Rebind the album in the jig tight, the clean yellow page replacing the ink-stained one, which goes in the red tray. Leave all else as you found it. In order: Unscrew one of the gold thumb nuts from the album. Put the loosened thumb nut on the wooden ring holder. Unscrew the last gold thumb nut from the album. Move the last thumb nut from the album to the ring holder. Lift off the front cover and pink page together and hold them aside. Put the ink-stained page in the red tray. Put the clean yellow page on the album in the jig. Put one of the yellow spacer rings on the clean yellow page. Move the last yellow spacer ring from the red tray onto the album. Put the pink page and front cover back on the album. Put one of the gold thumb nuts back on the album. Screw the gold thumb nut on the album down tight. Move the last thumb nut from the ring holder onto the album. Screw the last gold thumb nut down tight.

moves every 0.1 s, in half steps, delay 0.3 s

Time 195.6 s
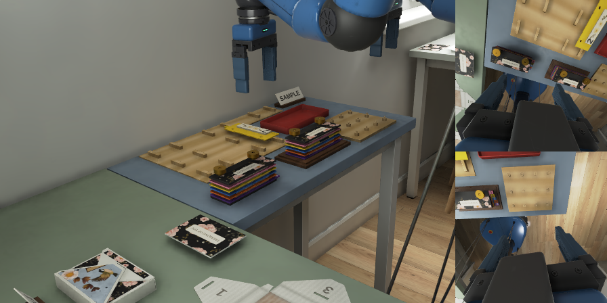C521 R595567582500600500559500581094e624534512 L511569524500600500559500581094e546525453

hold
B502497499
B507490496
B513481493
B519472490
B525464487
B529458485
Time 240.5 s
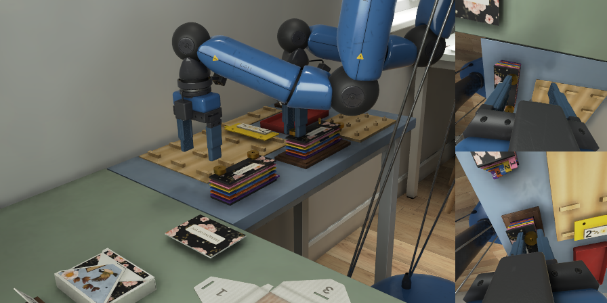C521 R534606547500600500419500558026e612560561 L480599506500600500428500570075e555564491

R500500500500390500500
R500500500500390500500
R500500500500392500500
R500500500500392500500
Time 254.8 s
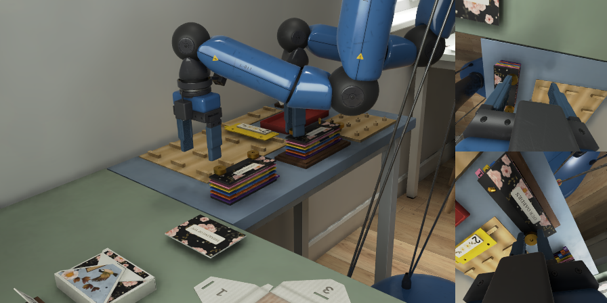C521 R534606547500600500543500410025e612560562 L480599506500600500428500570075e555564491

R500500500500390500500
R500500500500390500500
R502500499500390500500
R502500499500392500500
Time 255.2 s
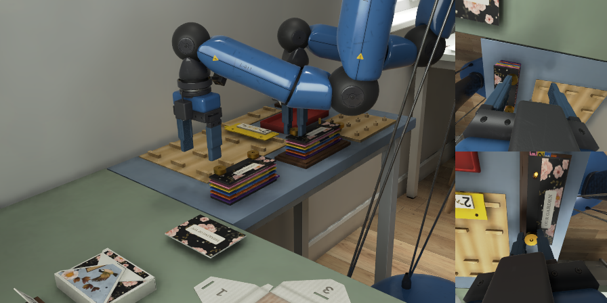C521 R534606547500600500595500470025e612560561 L480599506500600500428500570075e555564491

R500500500500392500500
R500500500500390500500
R500500500500390500500
R500500500500392500500
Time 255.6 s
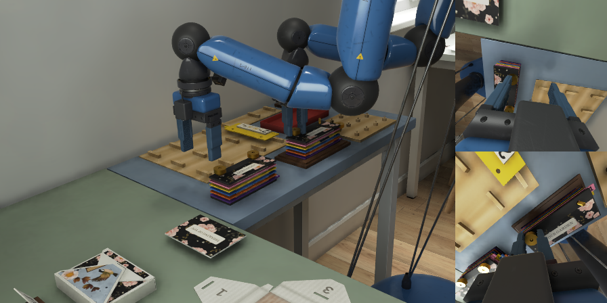C521 R534606547500600500586500550025e612560561 L480599506500600500428500570075e555564491

R503500501500392500500
R503500501500390500500
R500500500500390500500
R500500500500392500500
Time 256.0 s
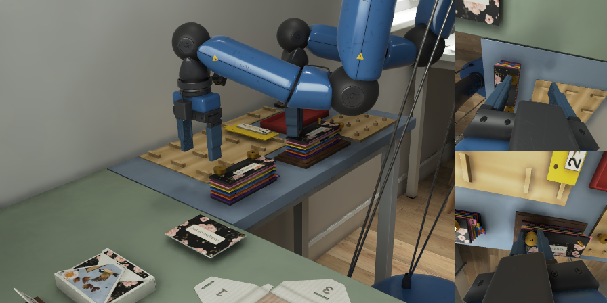C521 R534606547500600500520500598025e612560561 L480599506500600500428500570075e555564491

R501500502500392500500
R501500502500390500500
R501500502500390500500
R500500500500392500500
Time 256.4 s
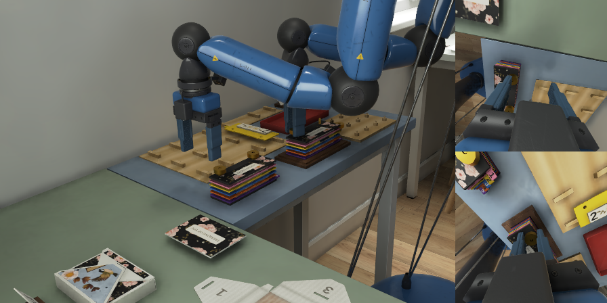C521 R534606547500600500441500581025e612560561 L480599506500600500428500570075e555564491

R500500500500392500500
R500500500500390500500
R500500500500390500500
R500500500500390500500
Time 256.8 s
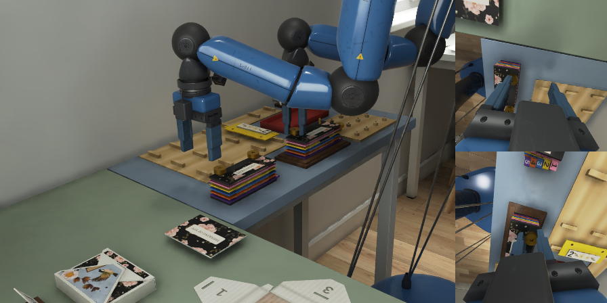C521 R534606547500600500401500510025e612560561 L480599506500600500428500570075e555564491

R500500500500390500500
R500500500500392500500
R500500500500392500500
R500500500500398500510
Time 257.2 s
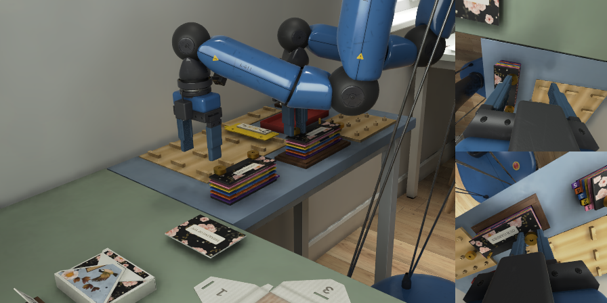C521 R534606547500600500426500432025e612560562 L480599506500600500428500570075e555564491

R500500500500436500509
hold
hold
hold
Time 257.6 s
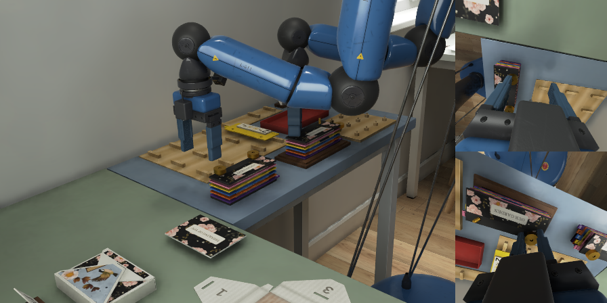C521 R534606547500600500493500400025e612560562 L480599506500600500428500570075e555564491

hold
hold
hold
R500498500500546500500
R500500500500592500500
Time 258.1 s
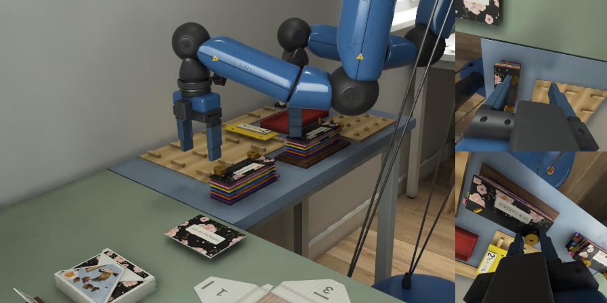C521 R534606547500600500497500400034e612560562 L480599506500600500428500570075e555564491

R500500500500608500500
R500500500500608500500
R500500500500608500500
R502500499500608500500
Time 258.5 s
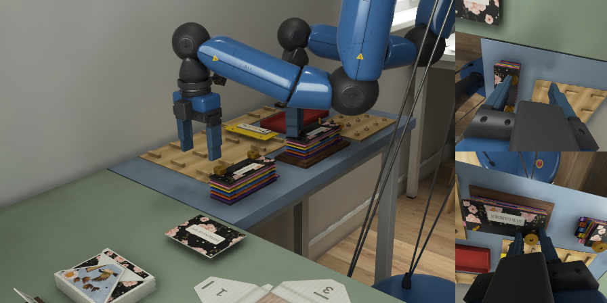C521 R534606547500600500445500417034e612560562 L480599506500600500428500570075e555564491

R502498499500610500500
R500498500500610500500
R500500500500608500500
R500500500499608498500
